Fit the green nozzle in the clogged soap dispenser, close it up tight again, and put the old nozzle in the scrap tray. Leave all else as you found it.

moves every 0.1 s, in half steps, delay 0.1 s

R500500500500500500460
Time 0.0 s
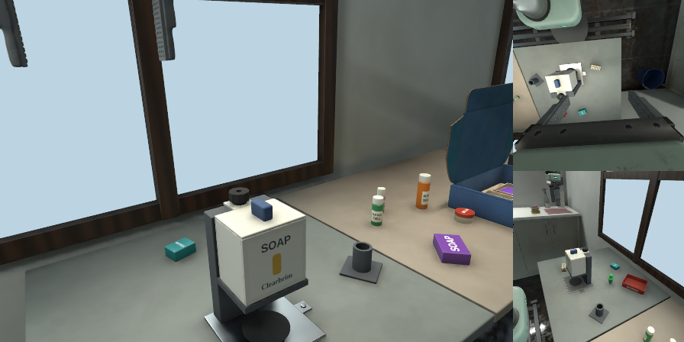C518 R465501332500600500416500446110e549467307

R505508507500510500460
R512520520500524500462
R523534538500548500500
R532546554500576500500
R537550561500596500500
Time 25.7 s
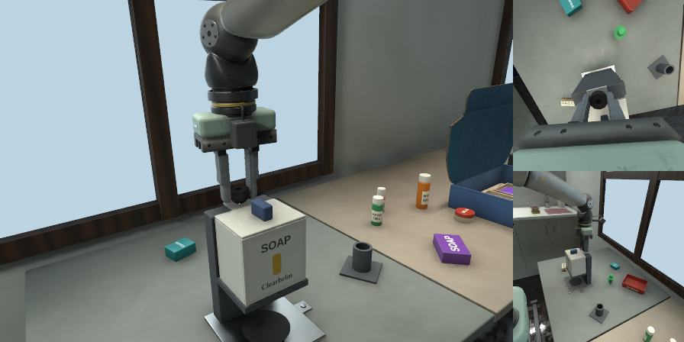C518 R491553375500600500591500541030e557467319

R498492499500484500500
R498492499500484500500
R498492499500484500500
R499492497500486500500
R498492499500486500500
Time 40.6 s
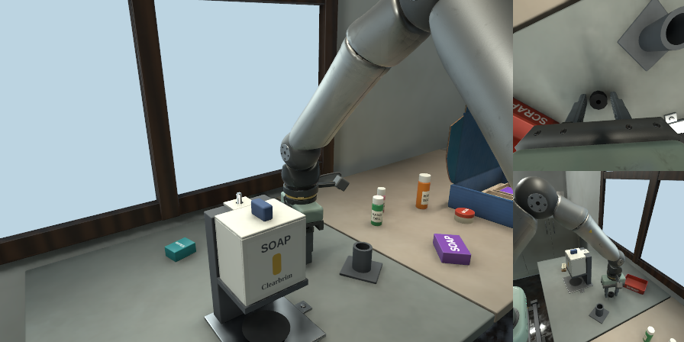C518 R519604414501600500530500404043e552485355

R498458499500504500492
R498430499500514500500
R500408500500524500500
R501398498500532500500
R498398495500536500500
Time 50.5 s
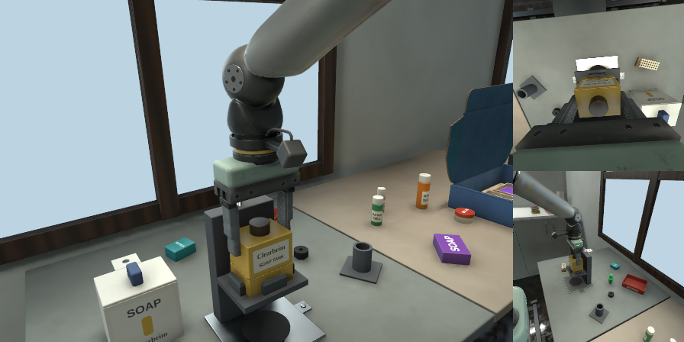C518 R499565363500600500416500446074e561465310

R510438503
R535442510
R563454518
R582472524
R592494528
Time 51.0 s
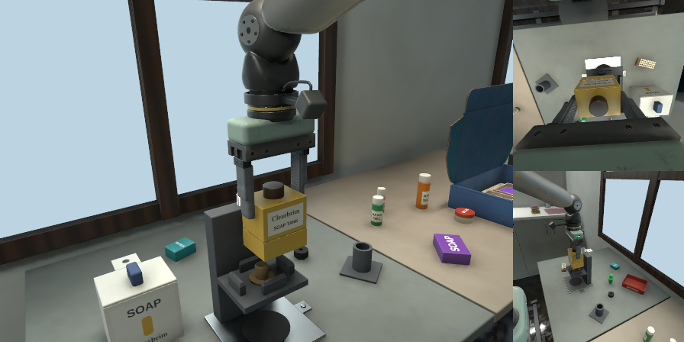C518 R508551366499600500416500446074e569464303

R595512527
R590528527
R576550523
R560572519
R539588512
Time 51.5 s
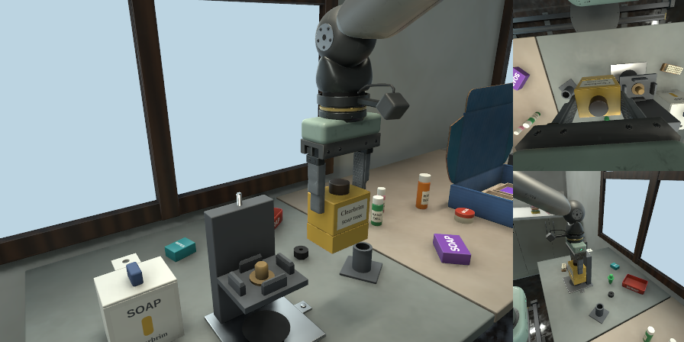C518 R530557372499600500416499446074e572464300

R520594504
R506592501
R502584501
R500566500
R500544500
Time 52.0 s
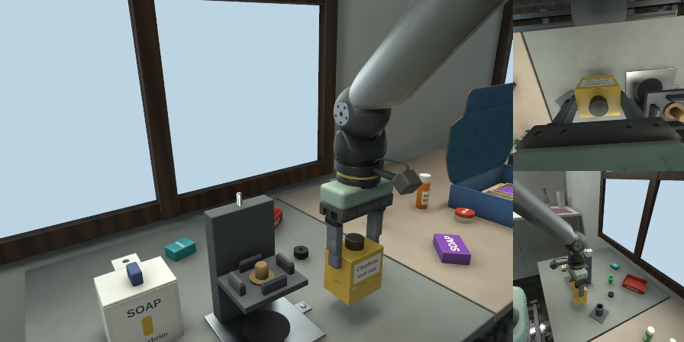C518 R536584374500600500416500446074e565465314

R501526498
R500516500
R500510500
R500506500
hold
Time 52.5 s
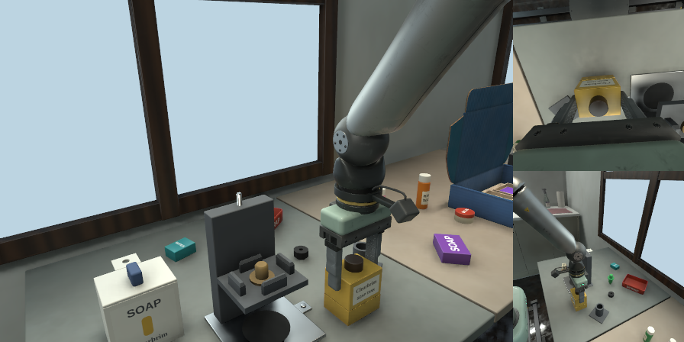C518 R536590374500600500416500446074e563466317

hold
R500500500
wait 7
R500500500500500500519
hold
hold
hold
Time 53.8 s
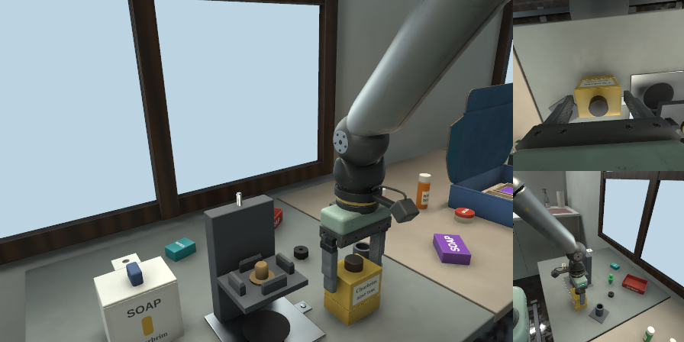C518 R536590374500600500416500446093e563466317

R500496500
R500480500
R498460499
R496436498502500501500
R489420499504500502460
R466424491505500503460
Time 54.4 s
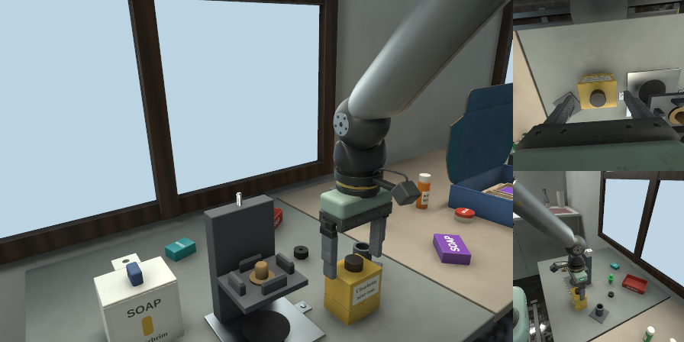C518 R536581374500600501416500446093e567465311

R441442484505500503460
R419462476507500504480
R408476472506500506500
R402480471506500506500
R405486473506500506500
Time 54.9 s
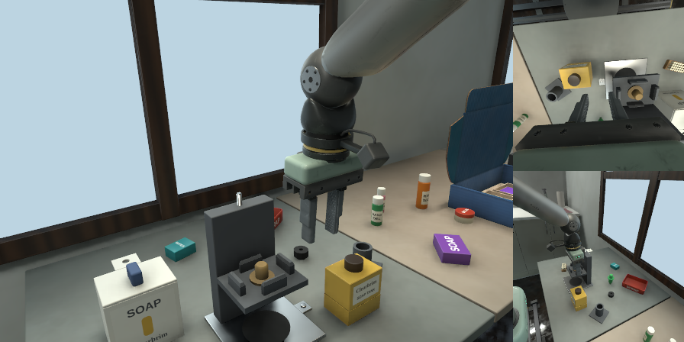C518 R519567369496600507416500446037e569464303

R418502476506500506500
R435520481504500505500
R460544490504500502500
R484558496504500502500
R496550498
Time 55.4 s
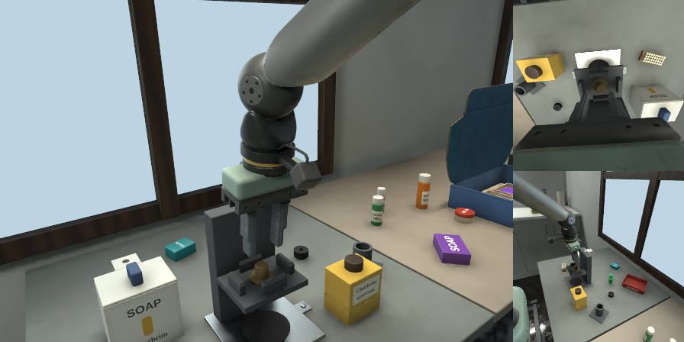C518 R499570364493599512416500446037e563465308

R498530499
R500518500
R500512500
hold
hold
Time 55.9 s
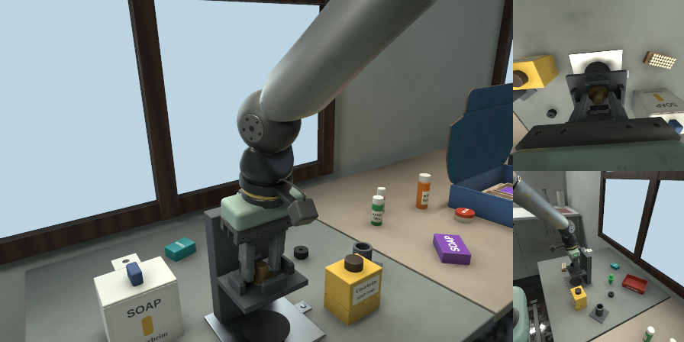C518 R498579363492599513416500446037e559466311

R502500501500500500473
hold
hold
hold
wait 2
R500490500
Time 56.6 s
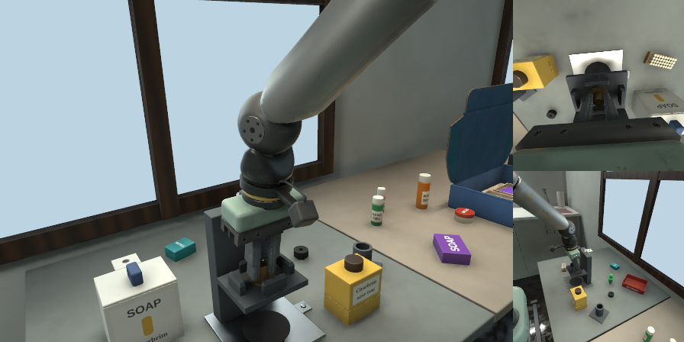C518 R498579363492599513416500446018e559466311

R500482500
R500472500
R500462500
R500460500
R500446500
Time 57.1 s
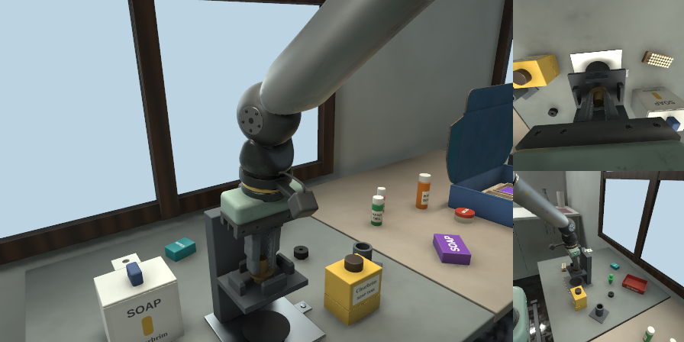C518 R498575363492599512416500446018e561465309

R501438498
R501432498
R501428498
R499426502
R500414504
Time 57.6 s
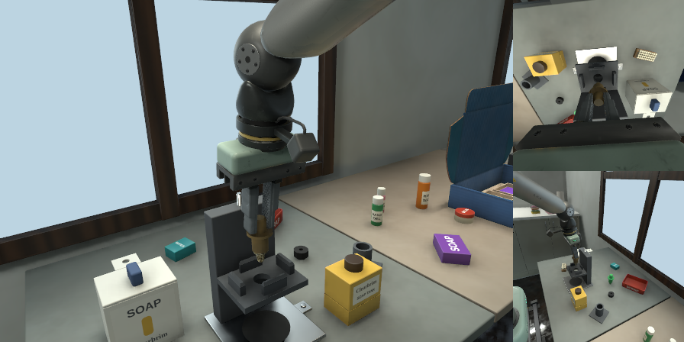C518 R498557363492599513416500446018e567464303

R500406513
R499416536
R498438563
R496474587
R495504597
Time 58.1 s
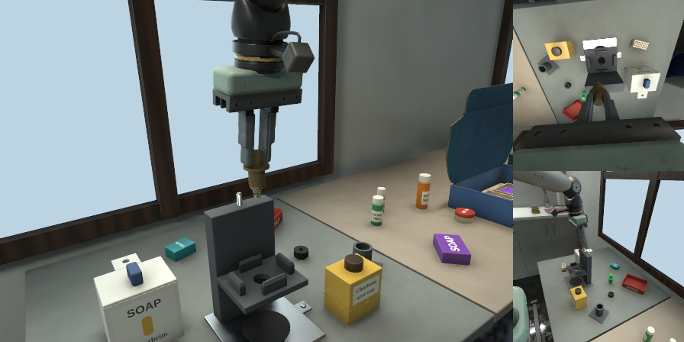C518 R498536376492599512416500446018e566464306

R494526604
R495532602
R495534600
R494534599
R495534600
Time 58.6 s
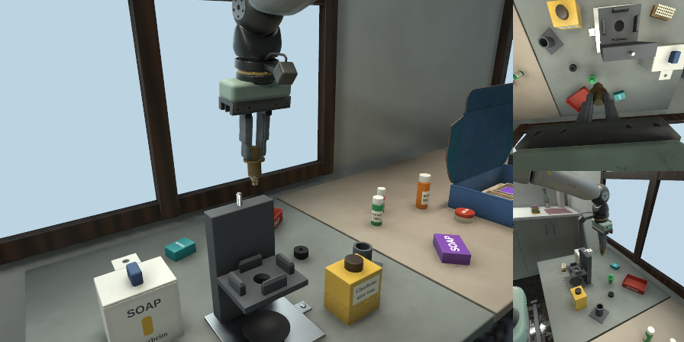C518 R497544401492599512416500446018e556468321

R495534602
R495534602
R495534600
R495540597
R496548591
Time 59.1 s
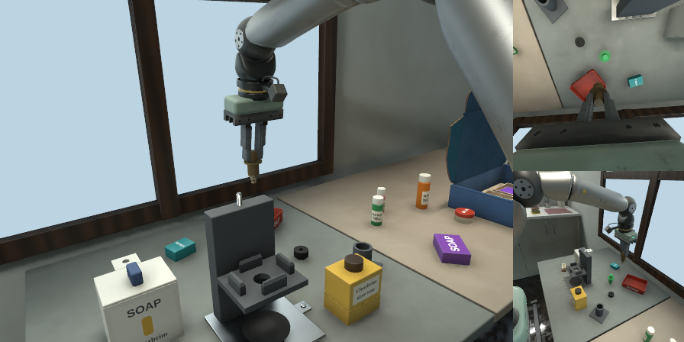C518 R495554432492599512416500446018e545482348

R497564580
R497576564
R495576543
R498570524
R500550509
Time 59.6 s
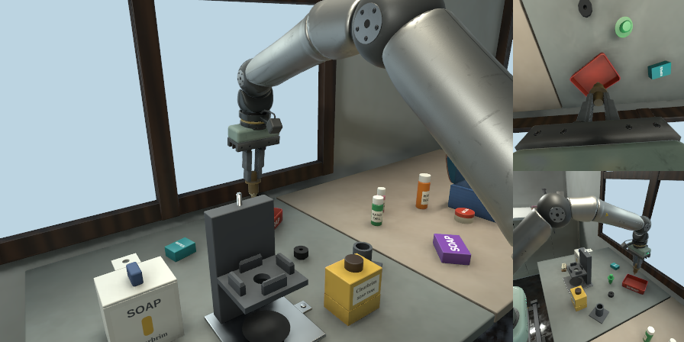C518 R495574447492599512416500446018e540496362

R501532503
R500518500
R500512500
hold
hold
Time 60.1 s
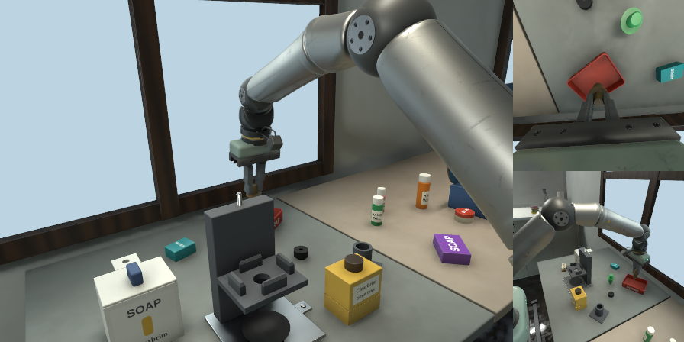C518 R495579447492599513416500446018e540497363

hold
R498512499
R500524500
R500536500
R500540500
R500534500
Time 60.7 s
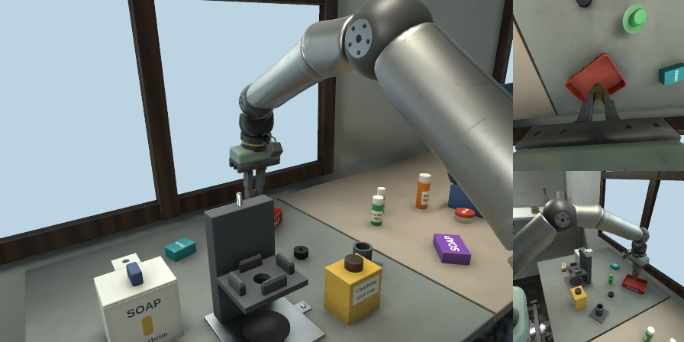C518 R495584447492599512416500446018e540498364

R500522500
R500514500
R500510500
R500506500
R500506500
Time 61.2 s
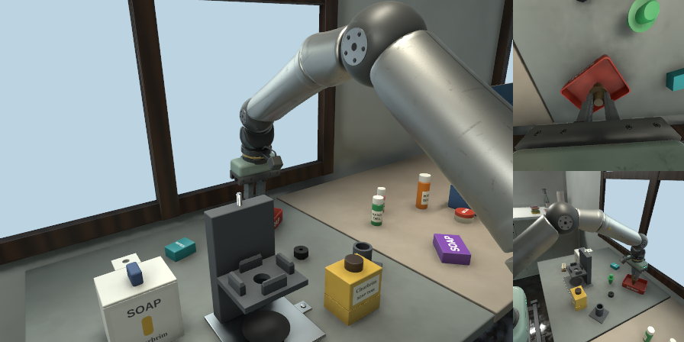C518 R495590447492599513416500446018e539500365

hold
hold
R500502500500498500519
hold
R500502500500500500500
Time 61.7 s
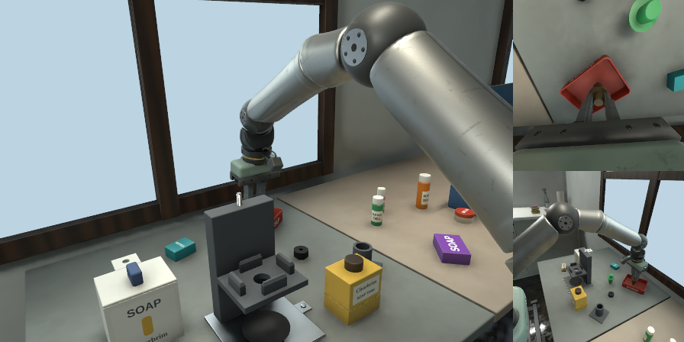C518 R495590447492599513416500446033e539500365

hold
R500488500
R500470500
R500454488
R501448469
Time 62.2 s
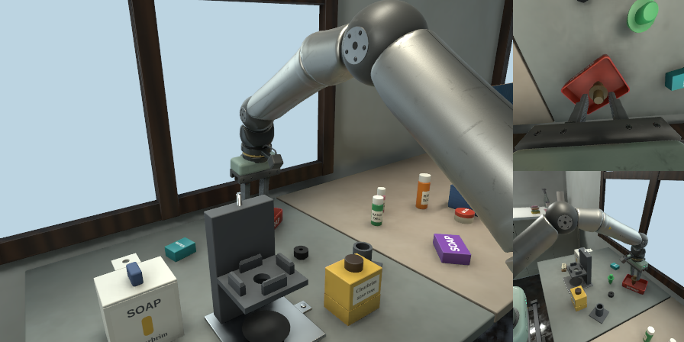C518 R495586447492599513416500446037e540498363

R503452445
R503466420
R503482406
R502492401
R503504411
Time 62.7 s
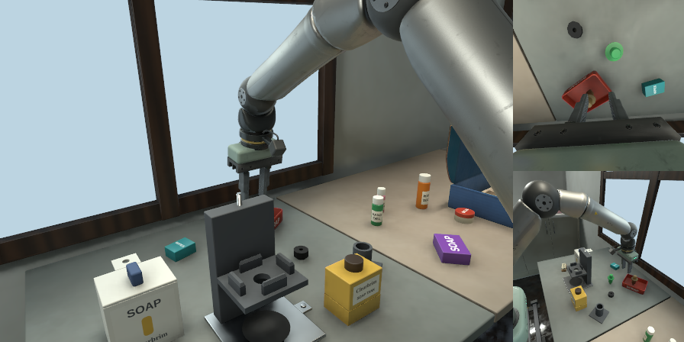C518 R495577430492599513416500446037e543485351

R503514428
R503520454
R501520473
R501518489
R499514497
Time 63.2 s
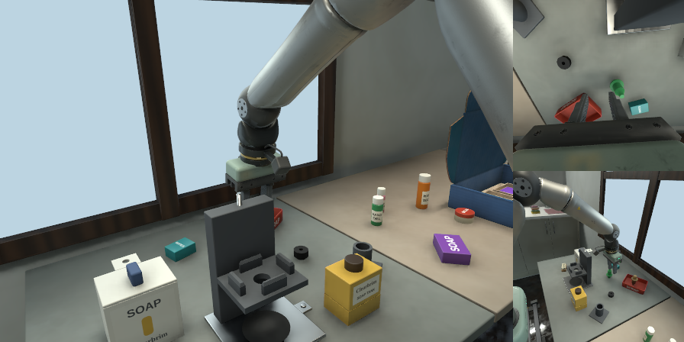C518 R495581414492599513416500446037e545479341

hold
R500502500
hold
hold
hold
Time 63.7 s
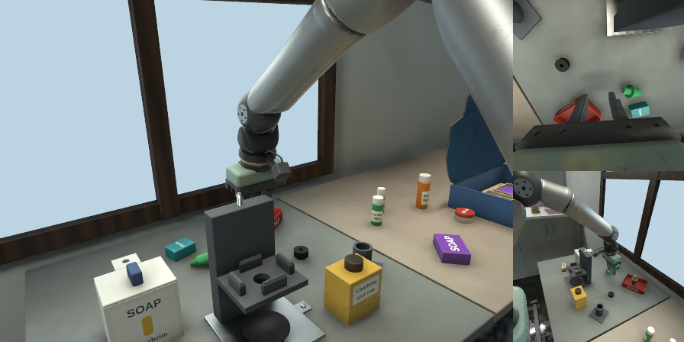C518 R495583413492599513416500446037e544479341

R495492497487532495505
R486486492472564489500
R477498488461582488500
R474510486456590492500
R470516488453594502500
